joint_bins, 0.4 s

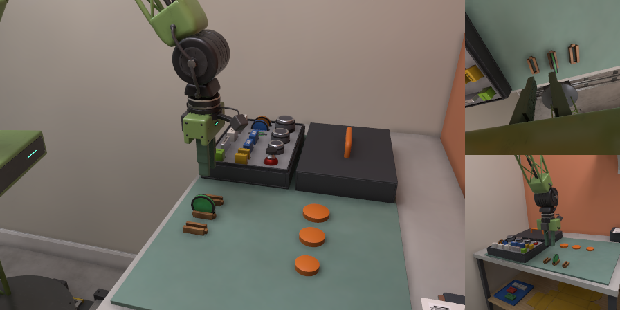R joints 11 32 116 1 32 2, 731 -134 922, 0 1 -100, -24 -97 -1, 24. Torso joints 586. Base. Camera 834 -883 1332, -6 90 -44, 100 6 -1

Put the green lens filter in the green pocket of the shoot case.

135 135 133 128 116 121 59 128 128 128 128
